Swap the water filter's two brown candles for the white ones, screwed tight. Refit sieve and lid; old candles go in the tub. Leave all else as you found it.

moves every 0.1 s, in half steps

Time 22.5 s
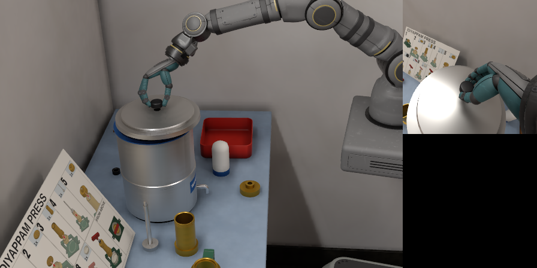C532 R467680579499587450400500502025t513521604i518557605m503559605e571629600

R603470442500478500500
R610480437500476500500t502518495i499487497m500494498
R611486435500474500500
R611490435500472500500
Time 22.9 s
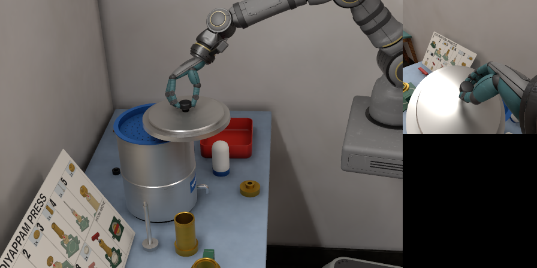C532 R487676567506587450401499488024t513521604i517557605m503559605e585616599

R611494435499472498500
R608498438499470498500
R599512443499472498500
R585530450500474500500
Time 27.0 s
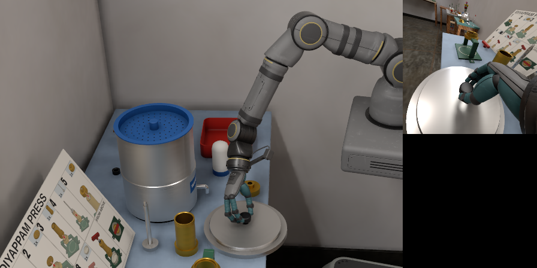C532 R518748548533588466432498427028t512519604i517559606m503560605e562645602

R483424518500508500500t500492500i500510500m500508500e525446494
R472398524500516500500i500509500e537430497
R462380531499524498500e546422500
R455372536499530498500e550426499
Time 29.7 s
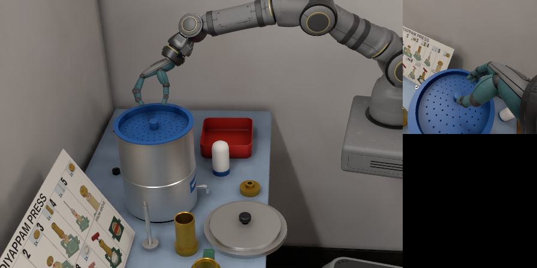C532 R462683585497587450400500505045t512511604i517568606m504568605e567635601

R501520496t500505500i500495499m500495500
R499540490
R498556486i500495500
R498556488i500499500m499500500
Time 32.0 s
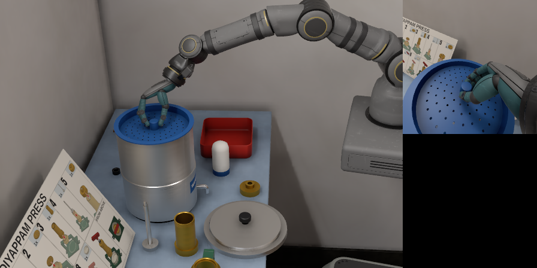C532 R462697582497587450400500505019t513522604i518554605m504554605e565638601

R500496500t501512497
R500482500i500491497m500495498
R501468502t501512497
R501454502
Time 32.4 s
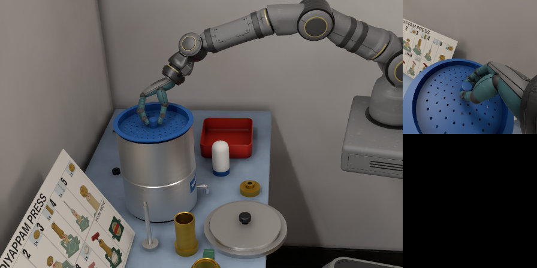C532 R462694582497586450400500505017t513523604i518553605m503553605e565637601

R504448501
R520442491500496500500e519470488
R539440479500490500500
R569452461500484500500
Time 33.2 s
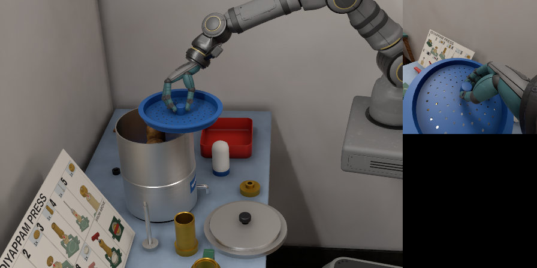C532 R483680569504587450401499490017t513523604i518553605m503553604e582618598

R611502435499472498500
R606514438499470498500
R595532444500470500500
R574564455500472500500
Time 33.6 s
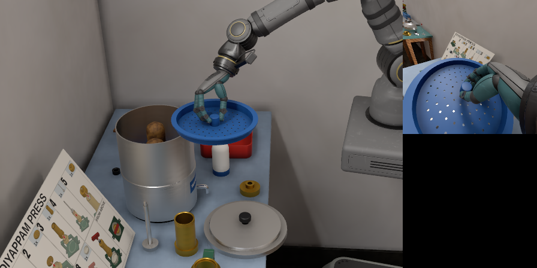C532 R503682557513587452404499472017t513523604i518553605m503553604e592612598

R551592469499472498500
R536614480499472498500e449530498
R529624484499472498500
R527626485500474500500
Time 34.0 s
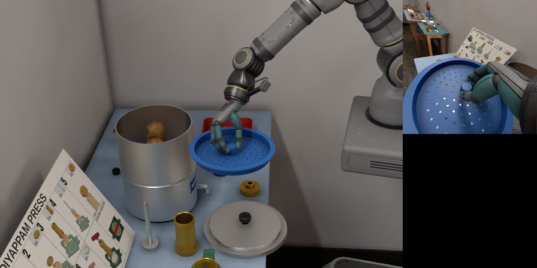C532 R512702552522586455411500455017t513523604i518553605m503553604e585616598

R527624485500476500500
R525618486500478500500
R523610486500482500500
R518586490501486502500
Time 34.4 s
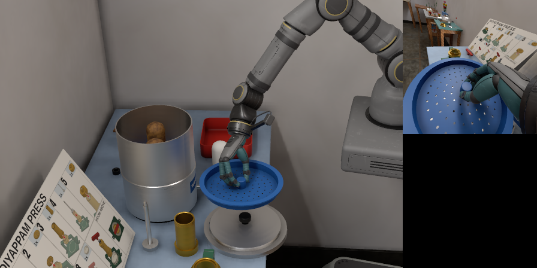C532 R516725549529586459418500443017t513523604i518553605m503553604e573627599

R513558494
R506528498500496500500
R504510501
hold
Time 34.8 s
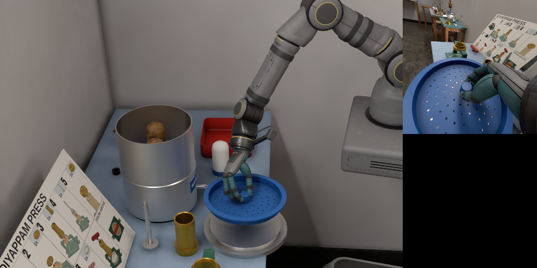C532 R518733548530586460420500439017t512523604i518553605m503553604e569632600

R501498502
hold
hold
Rt502513496i499493498m500497499
hold
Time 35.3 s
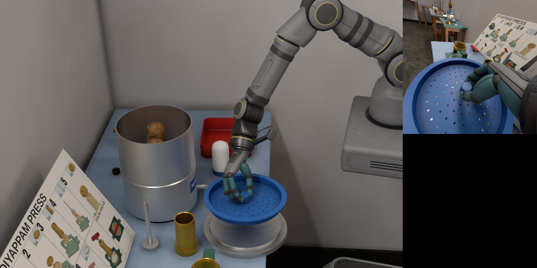C532 R518733548530586460420500440017t513523604i518553605m503553604e569632600

hold
R500516500504500501500
R498534501508500499500
R498542501508500499500
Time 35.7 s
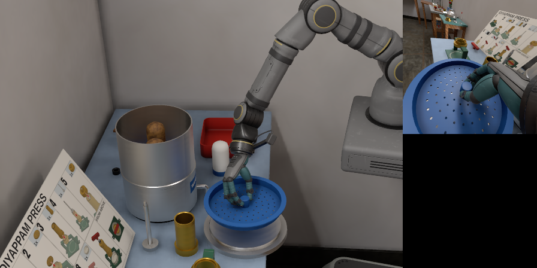C532 R518737548530588463420502440017t513523604i518553605m503553605e568633599

R498538501
R501534502
R501530502
R501518502
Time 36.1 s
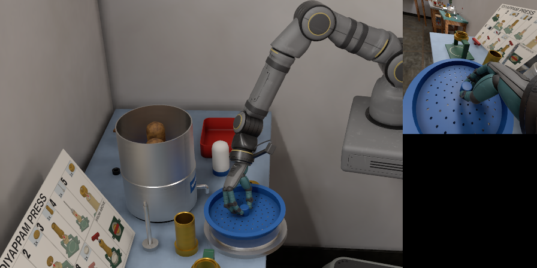C532 R518743548531588464420503440017t513523604i518553605m503553605e565638599

hold
R501500502
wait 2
Rt501506499i500496499m500498500
R501498502t500499500i500499500m500499500
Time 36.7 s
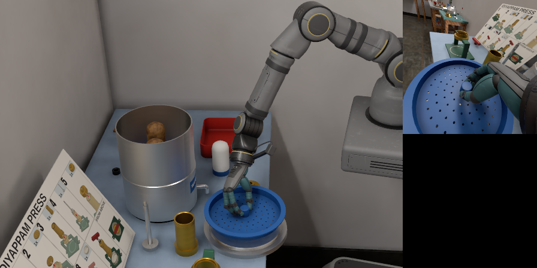C532 R518744548530588464420502440017t513523604i518553605m503553605e565639599

Ri500501500m500501500
R501494502t500499500i500502500m500502500
R499480503t500499500i500503500m500503500
R496462506t500498500i500503500m500503500
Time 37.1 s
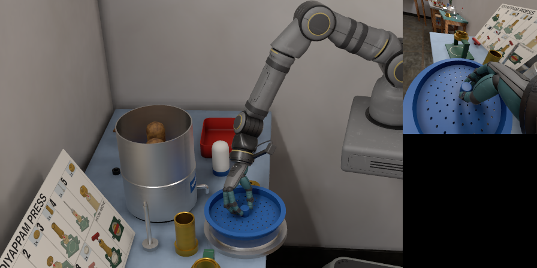C532 R518742548530588464420503440022t513521604i518556605m503555605e565638599

R496438508t500491500i500509500m500509500
R496418508t500490500i500511500m500512500
R497408505
R499410503
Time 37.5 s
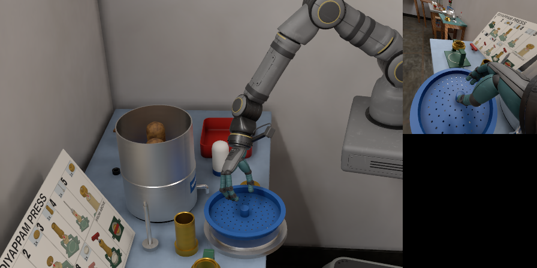C532 R517729549530588464420502440041t513512604i518566605m503566605e571629599

R501426502i500502500
R503446501
R501470502e515484489
Re507494489
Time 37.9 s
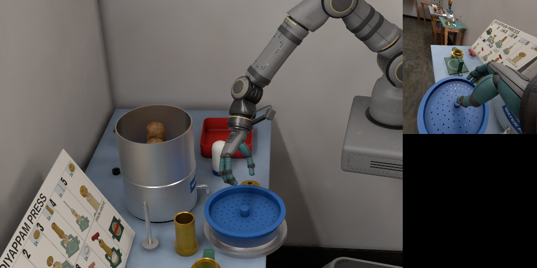C532 R517718549530588464420503440044t513511604i518568605m503568605e577623597

hold
hold
hold
hold
B505506505
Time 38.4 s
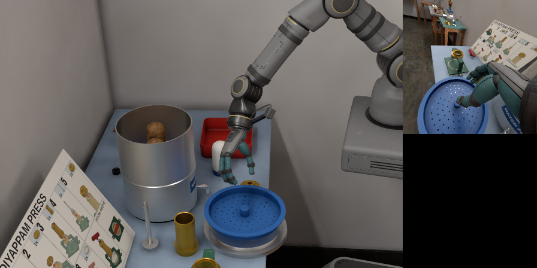C532 R517718549530588464420503440044t513511604i518568605m503568605e577623596

B514516513
B524527521
B532535528
B537541533
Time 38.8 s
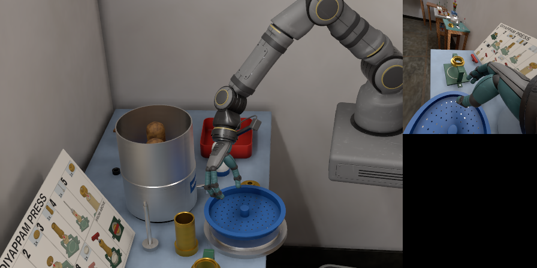C532 R506718532533588466425502434044t513511604i518568605m503568605e565623586

B539544535
B538544535
R500498500 B535540532
B529533527
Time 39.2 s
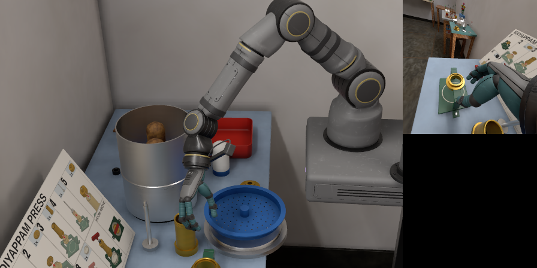C532 R493718506536588470432503427044t513511604i518568605m503568605e546623565

B521524519
B512513510
hold
hold
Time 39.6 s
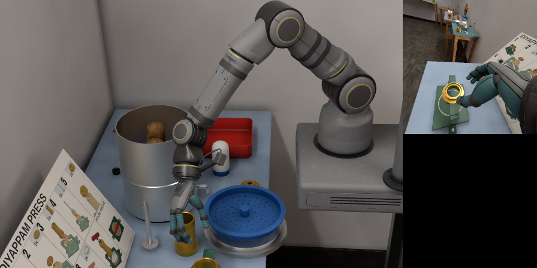C532 R490718499537588470434503425044t513511604i518568605m503568605e539623557

hold
hold
hold
hold
hold
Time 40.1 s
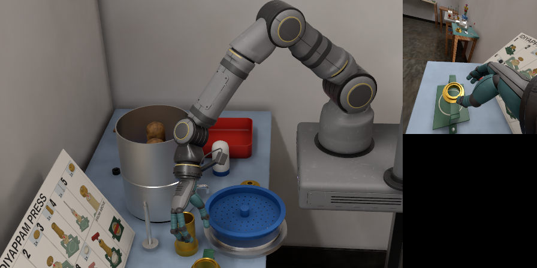C532 R490718499537588470434503425044t513511604i518568605m503568605e539623557

R491488511501508491500
R480476523503518482500
R466460538507534468500
R459450549511548456500
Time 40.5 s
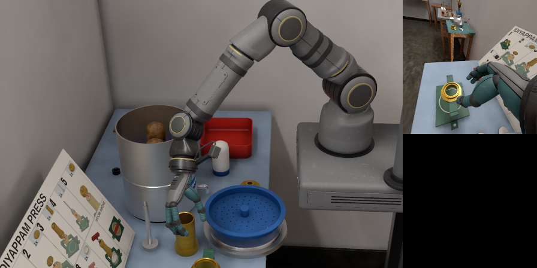C532 R487714502543585468427511433044t513511604i518568605m503568605e540622557

R453442555514562445500
R449440558515572441500
R451442558516578440500
R455444556517580442500
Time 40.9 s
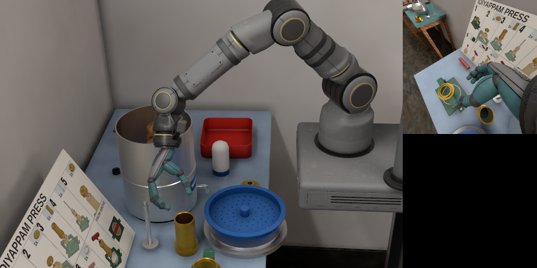C532 R478703512554570454416545470044t513511604i518568605m503568605e542621556

R459448555518584446500
R461450557519586450500
R466454557521588453500
R467456561520588458500
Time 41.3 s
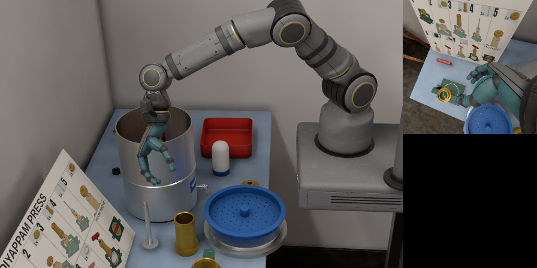C532 R471693522545560434433572520044t513511604i518568605m503568605e543621554

R472460564521590460500
R473464567522592464500e500506485
R478468568523592467500
R478470570524592471500
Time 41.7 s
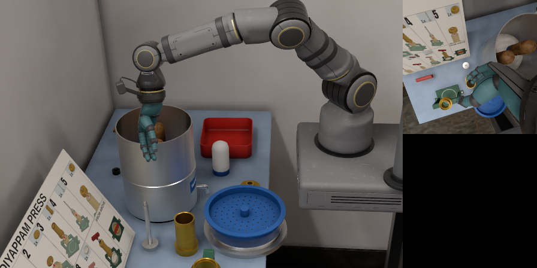C532 R465686534517563424476577559044t513511604i518568605m503568605e543621552

R482474575524594476500
R483478579525596479500
R483482585526596483500
R484486587525594488500
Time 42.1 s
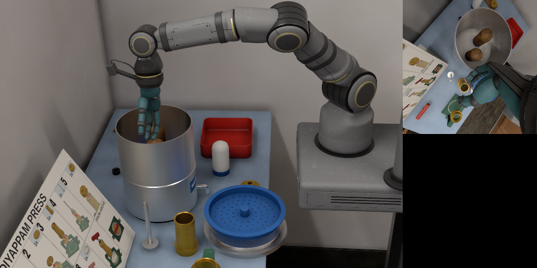C532 R460682548482574436527567569044t513511604i518568605m503568605e542623551

R486488587524584490500
R487490578521572493500
R489492562516552497500
R491496545510532499500
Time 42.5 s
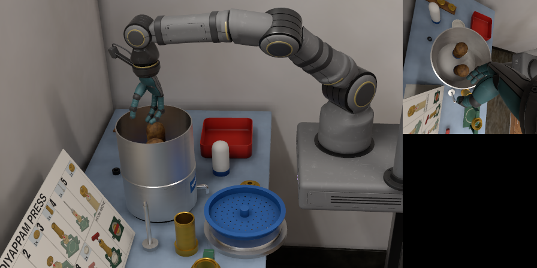C532 R457681564460583461561556556044t513511604i518568605m503568605e539626551

R497498522506516500500
R499498509
hold
hold
Rt499508501i499507500m501507501
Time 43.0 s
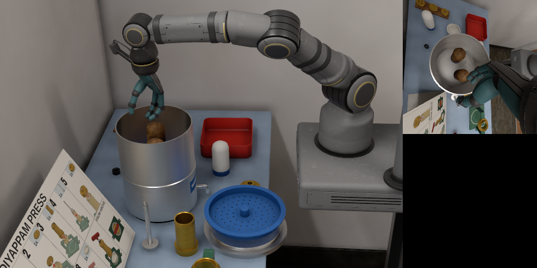C532 R457680566458584466565554553044t513511604i518568605m503568605e538626551

Rt498507501
Rt498507501i500507500m501507501
Rt500509500i501507499m500508500
Rt501509500i501507499m500508500
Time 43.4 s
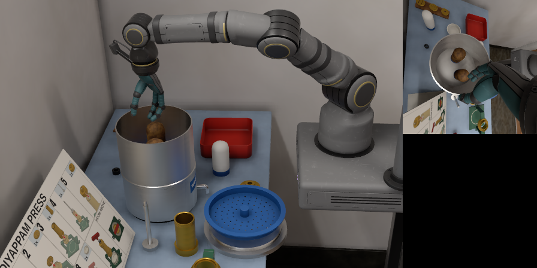C532 R457680566458584466565554553045t511519605i518576605m504576606e538626551

Rt501510499i501507499m500508500
Rt501510499i501507499m500508500
Ri501507498m500508499
Ri500507498m500508499
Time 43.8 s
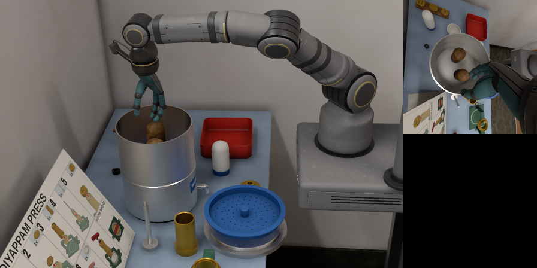C532 R457680566458584466565554553043t513530604i519585604m504587606e538626551

Ri500507498m500508499
Ri500507498m500508498
Ri501507498m500508498
Ri501507497m500508498
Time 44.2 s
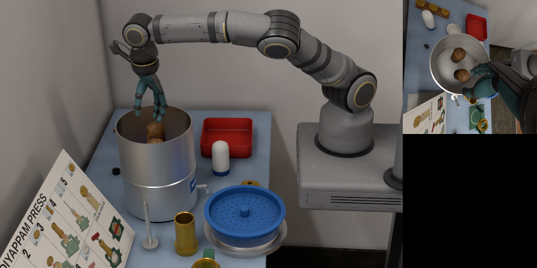C532 R457680566458584466565554553050t513532604i519593601m504596604e538626551

R501504502t500499500i501514492m500513495
R501524502499500498500i501514492m500512495
R503550501501500497500m500510495
R503572503503500495500i500506496m500507497e490520482
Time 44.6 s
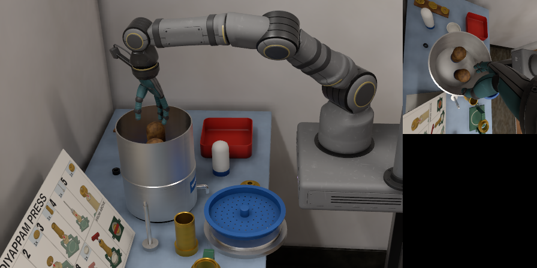C532 R457685566458584466565554553065t513531604i520608593m504610599e537627551

R505584503504500494500i500504497m500505498
R503588503504500494500
R503588503
R503576503501500497500
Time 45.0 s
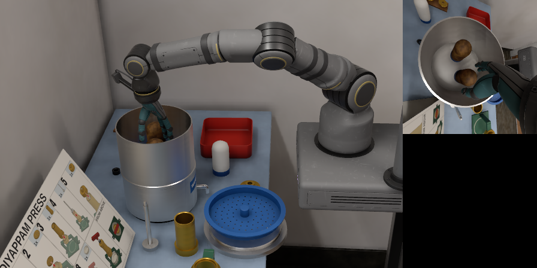C532 R457701567461586468567550555069t513531604i521612591m504615597e535632548

R503562503
R503546501
R503534501
R503520501
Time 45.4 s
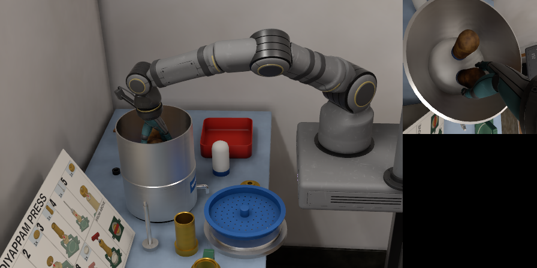C532 R458711567462587468567550555070t513531604i521612591m504615597e533635547

Rt500501500
hold
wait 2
Rt502514495i499494505m500488506
Ri498495505m500484508
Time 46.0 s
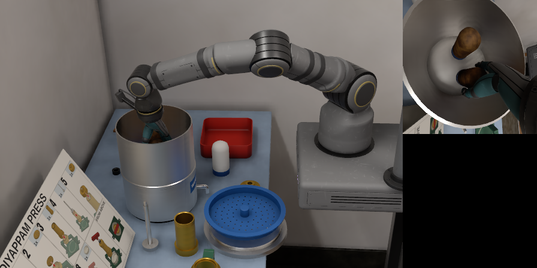C532 R458712567462587468567550555066t513534604i520611591m504613598e533635547

Rt502512496i498494505m500484508
Rt503514495i499491506m500488504
Rt503516493i499489506m500488503
Rt504519491i499489506m500486503
